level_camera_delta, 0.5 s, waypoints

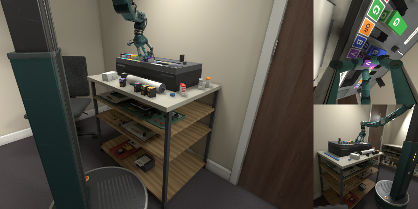R -66 136 1226, 38 87 31, 62 -49 61, 25, tips 0 -17 151, 19 11 152, -20 12 151. Base. Camera 1107, 1 38 92, 100 -2 0

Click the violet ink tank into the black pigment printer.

R501464501500499500504t500498502i500499501m500500501 B500500500
